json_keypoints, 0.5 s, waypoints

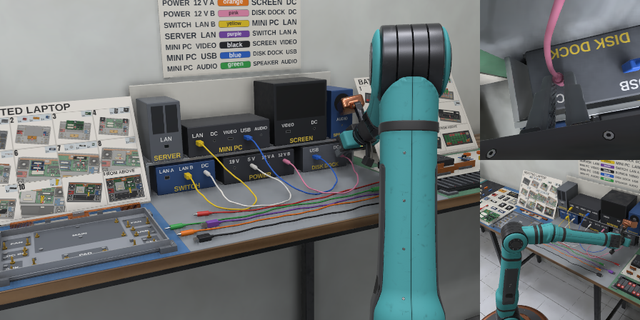R 782 -422 56, 83 -4 -56, 5 100 0, 11. Camera -426 498 415, 88 -42 -24, -44 -90 -4
{"arm": {"points": [682.6, -417.1, 123.1, 781.2, -437.0, 55.9, 782.7, -406.5, 55.9]}}

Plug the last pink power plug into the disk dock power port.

{"arm": {"points": [690.3, -417.5, 122.0, 790.6, -432.3, 57.0, 791.5, -412.3, 57.0]}}
